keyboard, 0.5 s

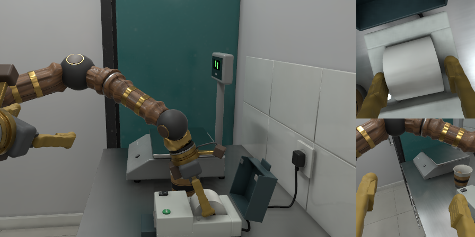R -243 152 551, 12 20 97, 90 40 -19, 100. L 67 385 720, 37 93 3, 11 -1 -99, 78. Camera 1376, 0 24 97, 100 -1 0

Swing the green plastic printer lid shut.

L> d16 r82 w2 i1 l11 x63
